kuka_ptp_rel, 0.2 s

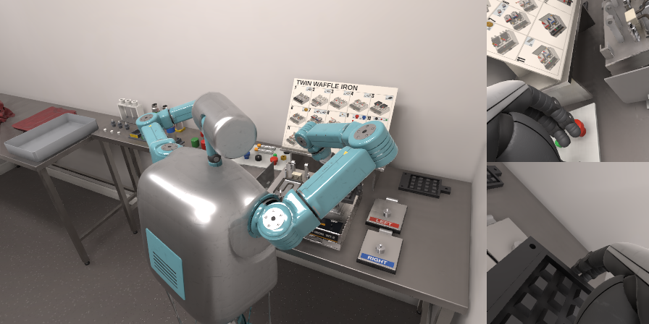R joints 130 21 -116 111 95 -101 150, 458 -165 178, 0 -1 -100, 35 -94 1, 96, tips 15 -19 120, 21 111 121, 4 111 123. L joints 92 77 -75 107 98 -63 -11, 489 339 170, 0 0 -100, -77 64 0, 29, tips 15 -25 125, 24 -68 125, 7 -69 125. Torso joints 283. Base. Camera -386 -655 909, 55 64 -54, 72 -69 -9

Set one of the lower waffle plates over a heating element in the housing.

R: PTP_REL {A1 2.15, A2 -9.30, A3 -0.42, A4 -6.06, A5 6.58, A6 1.61, A7 2.03}
L: PTP_REL {A1 0.20, A2 -0.01, A3 0.14, A4 -0.09, A5 0.14, A6 -0.25, A7 -0.03}
L: GRIP(28.9)
SET_torso({t1 -1.7})
